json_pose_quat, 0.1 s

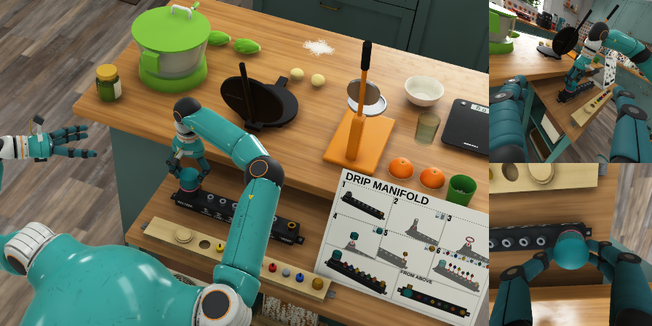R 534 71 915, 1 0 -100, 0 100 0, 44, tips 0 -31 146, 12 30 146, -12 31 147. L 407 301 1054, 65 -75 -14, -68 -65 33, 126, tips 0 75 145, 12 -74 147, -12 -74 147. Base. Camera -696 -577 2365, 66 26 -71, 40 -92 3
{"right": {"position": [0.534, 0.071, 0.915], "rotation": [0.003, -0.002, 1.000, 0.002], "gripper": 0.044, "thumb": [0.000, -0.031, 0.146], "index": [0.012, 0.030, 0.146], "middle": [-0.012, 0.031, 0.147]}, "left": {"position": [0.407, 0.301, 1.054], "rotation": [0.369, 0.730, -0.195, 0.541], "gripper": 0.126, "thumb": [0.000, 0.075, 0.145], "index": [0.012, -0.074, 0.147], "middle": [-0.012, -0.074, 0.147]}, "base": [0.000, 0.000, 0.000]}

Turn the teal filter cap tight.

{"right": {"rotation": [0.003, -0.006, 1.000, 0.002], "gripper": 0.029, "thumb": [0.000, -0.025, 0.145], "index": [0.012, 0.026, 0.145], "middle": [-0.012, 0.026, 0.146]}}
